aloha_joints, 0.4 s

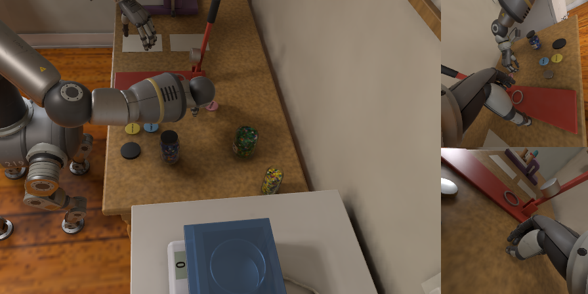R joints 84 42 -75 69 -72 61 109, 681 -197 27, 0 0 -100, 11 99 0, 8, tips 13 29 104, 20 49 106, 5 49 105, -8 34 55, -18 33 50. L joints 78 30 -66 127 44 -83 39, 521 -31 162, 0 0 -100, -70 71 0, 74, tips 13 4 104, 17 -83 106, 3 -83 106, -11 -83 102, -23 -80 90. Torso joints 177. Camera 588 -945 835, 15 59 -79, 99 -13 9
[1.356, 0.517, -1.147, 2.224, 0.774, -1.444, 0.677, 0.92, 0.013, 0.004, 0.104, 0.017, -0.083, 0.106, 0.003, -0.083, 0.106, -0.011, -0.083, 0.102, -0.023, -0.080, 0.090, 1.461, 0.738, -1.314, 1.197, -1.259, 1.062, 1.898, 0.10, 0.013, 0.029, 0.104, 0.020, 0.049, 0.106, 0.005, 0.049, 0.105, -0.008, 0.034, 0.055, -0.018, 0.033, 0.050, 0.177]

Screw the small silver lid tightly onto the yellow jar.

[1.356, 0.517, -1.147, 2.223, 0.774, -1.444, 0.677, 0.93, 0.013, 0.004, 0.104, 0.017, -0.083, 0.106, 0.003, -0.083, 0.106, -0.011, -0.083, 0.102, -0.024, -0.082, 0.088, 1.492, 0.712, -1.336, 1.208, -1.333, 0.947, 2.141, 0.53, 0.013, 0.010, 0.104, 0.020, 0.068, 0.105, 0.005, 0.068, 0.105, -0.008, 0.034, 0.055, -0.018, 0.033, 0.050, 0.177]
